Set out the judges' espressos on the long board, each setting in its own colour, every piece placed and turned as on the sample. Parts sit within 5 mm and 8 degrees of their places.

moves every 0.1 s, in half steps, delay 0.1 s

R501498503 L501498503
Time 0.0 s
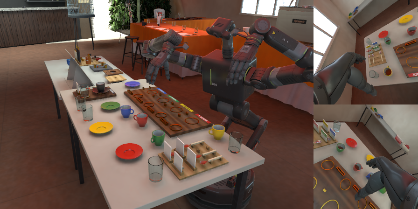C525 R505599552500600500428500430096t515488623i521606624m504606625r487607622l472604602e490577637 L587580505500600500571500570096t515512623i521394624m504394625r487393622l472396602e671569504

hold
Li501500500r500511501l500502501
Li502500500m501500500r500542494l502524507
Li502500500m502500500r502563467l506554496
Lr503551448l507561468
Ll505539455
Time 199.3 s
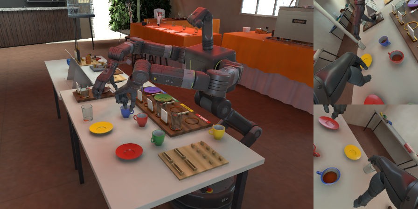C525 R435624564501600499449500414096t515475616i522619616m504620617r488620614l472615594e467576660 L469617505500600500575500434009t515470625i515437626m506456574r490460566l478461560e562580488

R428506455501554503500e512502397
R431512458502548501500e519514395
R437514463502534501500
R448516470501520503500
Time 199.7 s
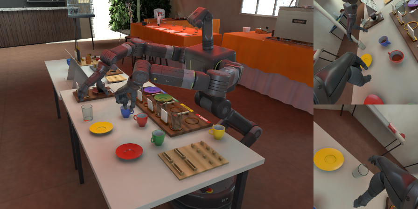C525 R417626553501600500416501445096t515475616i522619616m504620617r488620614l472615594e470575639 L469618504500600500575500434009t515470625i515437626m506456574r490460566l478461560e562580488

R469520481501510503500
R488520493
R500512500
R501504503
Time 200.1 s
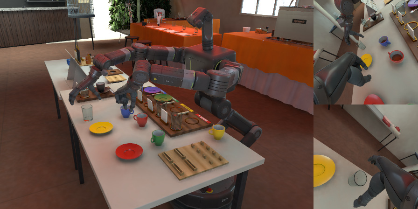C525 R409630548500600501411500454096t515475616i522619616m504620617r488620614l472615594e473580627 L469618504500600500575501434009t515470625i515437626m506456574r490460566l478461560e562580488

hold
hold
R504498502
hold
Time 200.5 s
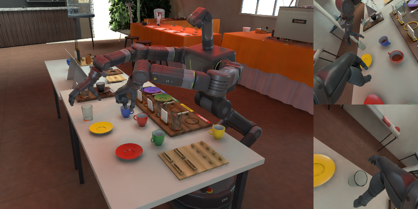C525 R408631548500600501411500454096t515475616i522619616m504620617r488620614l472615594e473581627 L469617504500600500575501434009t515470625i515437626m506456574r490460566l478461560e562580488

hold
hold
R502496505
hold
hold
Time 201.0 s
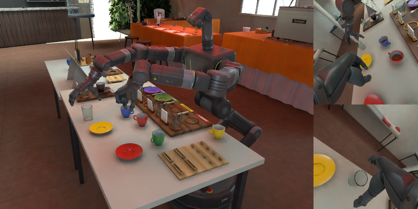C525 R409630548500600501412500453096t515475616i522619616m504620617r488620614l472615594e473581627 L469618504500600500575500434009t515470625i515437626m506456574r490460566l478461560e562580488

R502498505
hold
hold
Ri500499501
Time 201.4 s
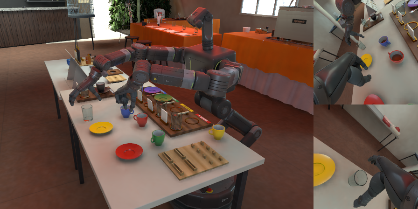C525 R409631549500600501412500453096t515475616i522619616m504620617r488620614l472615594e473580627 L469618504500600500575500434009t515470625i515437626m506456574r490460566l478461560e562580488

Rt500503502i500496504m501498502r499491503l499500500
Rt501507505i501491507m501494505r499457503l501479511
Rt501510507i502489507m502489507r501427478l504445507
Rt503510505i502490505m502489506r503435453l507428480
Rt499507503l505449456
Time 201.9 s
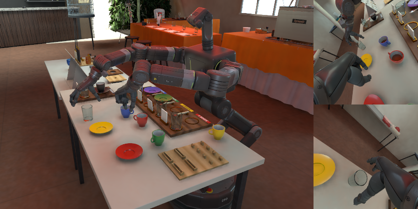C525 R409630549500600501412500453096t516481620i523612622m505614622r488574615l473590606e473580627 L469618504500600500575500434009t515470625i515437626m506456574r490460566l478461560e562580488

Rr500493475l503480460
Rr501499491
Rr501500495
R501504503t500506501i500495501m500494500r501500497l500500498
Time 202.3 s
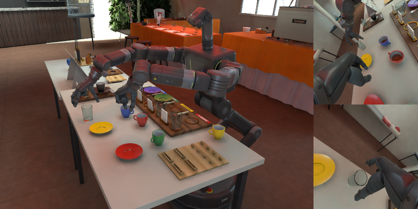C525 R409630549500600501412500453096t515487623i524606624m506607625r489540569l479539562e473580627 L469618504500600500575500434009t515470625i515437626m506456574r490460566l478461560e562580488

R501516503498500499500t500511501i500489501m500488500
R501526503t500511501i500488501m500487500
R503530503i500495500m500495500
R503526503t500505500i500496500m500496500
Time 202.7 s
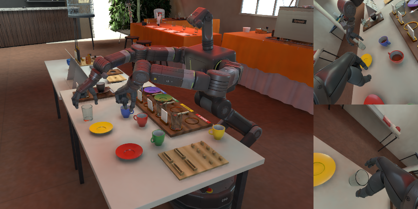C525 R409634548500600500412500453084t515497624i524595626m506596625r490540566l478539560e473582627 L469618504500600500575501434009t515470625i515437626m506456574r490460566l478461560e562580488

R501516503t500505500i500498500r500500499l501500499
R500510504t500502500i500499500r499500500l501500500
R503504503i500499500
Rm500499500
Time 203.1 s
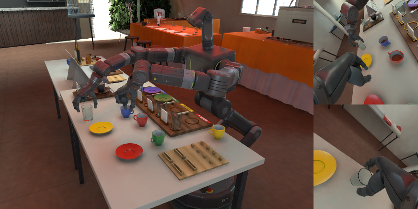C525 R409638548500600500412500453075t515503624i524592626m506592625r490540566l479539559e472585628 L469618504500600500575500434009t515470625i515437626m506456574r490460566l478461560e562580488

hold
Rr501500500
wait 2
Rt500505500i500495500m500495500
R501498503
Rt500505500m500495500
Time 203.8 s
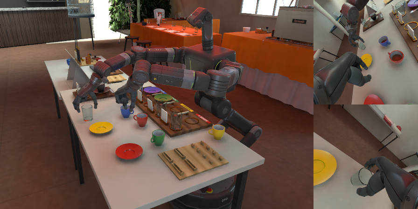C525 R409639548500600500412500453074t515502624i524591625m506591625r491540566l479539560e472585628 L469618504500600500575500434009t515470625i515437626m506456574r490460566l478461560e562580488

Rt500505500i500495500m500495500
R503498503t500505500m500495500
Rt500505500i500495500m500495500
Rt500505500i500495500m500495500
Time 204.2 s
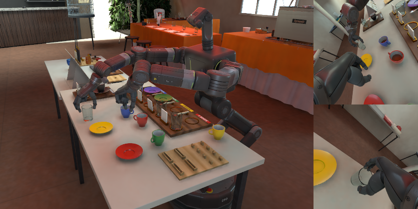C525 R409639548500600500412500453059t515510624i523584625m506583625r491540566l479539560e472585628 L469618504500600500575500434009t515470625i515437626m506456574r490460566l478461560e562580488

Rt500504500i500495500m500495500
Rt500504500i500495500m500495500
Rt500501500i500499500m500499500
Rt500506500i500498500m500499500r500500499l500500499
Rt500511499i500497499m500497499r500500497l500500497
